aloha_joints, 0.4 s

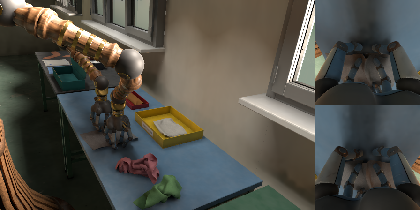R joints 34 72 -132 99 60 -55 -56, 525 -128 19, 0 0 -100, -75 67 0, 52, tips 0 -32 179, 35 0 179, 1 40 178, -39 -1 179. L joints 40 59 -122 100 51 -69 -55, 507 90 19, 0 -1 -100, 67 75 -1, 51, tips 0 32 179, 35 0 179, 1 -38 178, -37 1 178. Torso joints 548. Base. Camera 84 -1303 808, 46 79 -40, 88 -47 6
[0.699, 1.022, -2.129, 1.748, 0.882, -1.200, -0.959, 0.26, 0.000, 0.032, 0.179, 0.035, 0.000, 0.179, 0.001, -0.038, 0.178, -0.037, 0.001, 0.178, 0.588, 1.250, -2.304, 1.730, 1.041, -0.953, -0.974, 0.27, 0.000, -0.032, 0.179, 0.035, 0.000, 0.179, 0.001, 0.040, 0.178, -0.039, -0.001, 0.179, 0.548, 0.000, 0.000, 0.000]

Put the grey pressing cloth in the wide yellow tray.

[0.683, 1.016, -2.123, 1.736, 0.881, -1.206, -0.954, 0.18, 0.000, 0.023, 0.179, 0.027, 0.000, 0.179, 0.000, -0.031, 0.179, -0.031, 0.000, 0.180, 0.574, 1.244, -2.300, 1.724, 1.042, -0.964, -0.966, 0.20, 0.000, -0.024, 0.179, 0.027, 0.000, 0.179, 0.000, 0.035, 0.178, -0.032, 0.000, 0.179, 0.548, 0.000, 0.000, 0.000]
